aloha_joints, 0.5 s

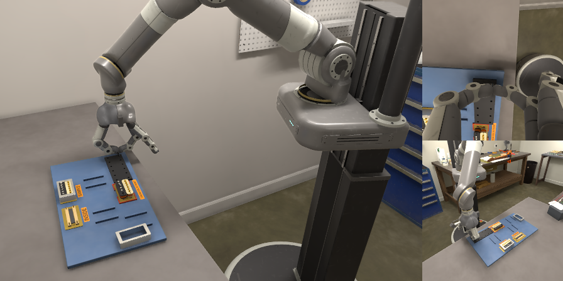R joints -14 53 -31 93 24 51 115, 651 -85 914, 2 0 -100, -95 -30 -2, 0, tips 0 -12 158, 30 107 171, 0 9 160, -30 110 168. Torso joints 855. Base. Camera 514 966 1566, -13 -85 -51, -99 12 4
[-0.245, 0.917, -0.544, 1.629, 0.414, 0.887, 2.005, 0.00, 0.000, -0.012, 0.158, 0.030, 0.107, 0.171, 0.000, 0.009, 0.160, -0.030, 0.110, 0.168, 0.855, 0.000, 0.000, 0.000]

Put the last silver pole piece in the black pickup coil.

[-0.342, 0.862, -0.574, 1.672, 0.393, 0.908, 2.070, 0.00, 0.000, 0.000, 0.150, 0.030, 0.109, 0.170, 0.000, -0.009, 0.148, -0.030, 0.097, 0.175, 0.855, 0.000, 0.000, 0.000]
